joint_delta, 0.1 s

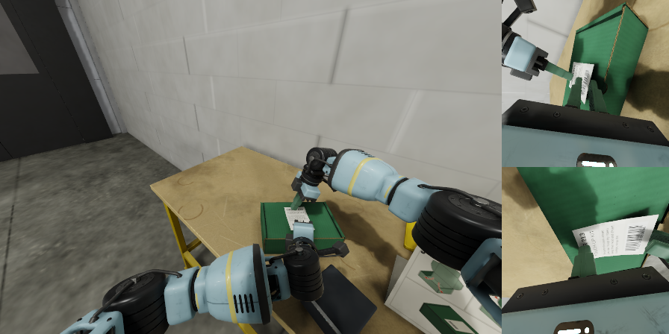R joints 113 19 -91 46 -77 78 -66, 675 -161 875, 0 28 -96, -100 -1 -1, 0. L joints 83 -4 -81 87 -5 -72 -9, 567 -164 882, 85 -30 -44, -46 -1 -89, 14. Torso joints 398. Base. Camera 205 0 1325, 86 0 -51, 0 -100 0

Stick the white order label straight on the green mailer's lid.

R493494499488500497492501 L512494530520593456474500 B500500500
